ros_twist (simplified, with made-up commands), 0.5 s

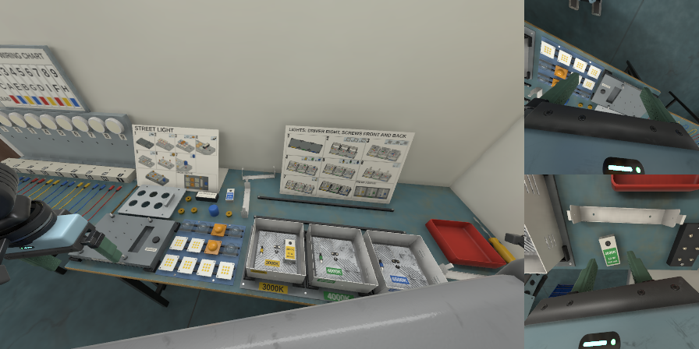R 161 -665 82, 0 0 -100, -3 -100 0, 54. L 311 332 266, 1 0 -100, 1 100 0, 110. Base. Head -8 42. Camera 111 -12 638, 74 -10 -67, -14 -99 0

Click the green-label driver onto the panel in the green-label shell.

right_twist: {linear: {x: 0.000, y: 0.000, z: -0.029}, angular: {x: 0.00, y: 0.00, z: 0.00}}
right_gripper: {position: 0.054}
left_twist: {linear: {x: 0.000, y: 0.000, z: 0.000}, angular: {x: 0.00, y: 0.00, z: 0.00}}
left_gripper: {position: 0.110}
cmd_vel: {linear: {x: 0.000, y: 0.000}, angular: {z: 0.000}}
head: {pan: 0.00, tilt: 0.00}
